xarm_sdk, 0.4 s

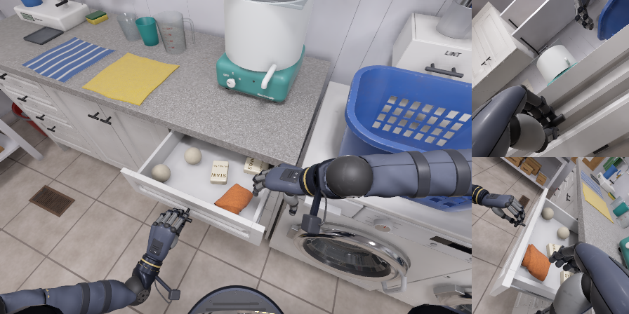R 369 -97 202, 0 0 -100, 56 83 1, 85, tips 15 -3 125, 21 96 126, 4 97 126, -13 97 122, -28 98 106. L 389 162 33, 82 -37 -44, -40 18 -90, 3, tips 15 -41 124, 21 -59 125, 3 -57 125, -13 -59 122, -27 -56 109. Base. Head 0 54. Camera 123 -1 727, 59 0 -81, 0 -100 0
right.set_servo_cartesian([369.4, -96.9, 201.8, 179.6, 0.1, 146.2])
right.set_gripper_position(751)
right.move_thumb(14.6, -3.3, 124.6)
right.move_index(21.2, 96.3, 125.7)
right.move_middle(3.8, 96.6, 125.6)
right.move_ring(-12.8, 96.9, 122.0)
right.move_little(-27.8, 97.5, 105.9)
left.set_servo_cartesian([388.7, 161.6, 33.2, -116.0, 0.3, -114.2])
left.set_gripper_position(25)
left.move_thumb(14.7, -40.5, 123.6)
left.move_index(20.9, -59.5, 124.8)
left.move_middle(3.0, -57.3, 125.0)
left.move_ring(-12.9, -59.3, 121.6)
left.move_little(-27.2, -56.4, 109.2)
base.move(0.0, 0.0, 0.0)
head.move(-0.1, 53.9)

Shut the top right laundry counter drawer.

right.set_servo_cartesian([366.5, -99.8, 203.9, 179.9, 0.0, 146.3])
right.move_thumb(15.0, -2.6, 124.7)
right.move_index(21.1, 96.4, 125.7)
right.move_middle(3.9, 96.8, 125.6)
right.move_ring(-12.8, 97.1, 122.0)
right.move_little(-27.8, 97.3, 106.0)
left.set_servo_cartesian([389.9, 162.7, 34.1, -116.2, 0.1, -113.8])
left.set_gripper_position(0)
left.move_thumb(19.0, -69.3, 108.8)
left.move_index(19.9, -46.2, 119.8)
left.move_middle(4.3, -46.5, 119.3)
left.move_ring(-12.0, -52.7, 118.9)
left.move_little(-27.1, -56.5, 109.2)
base.move(-0.2, 0.0, 0.0)
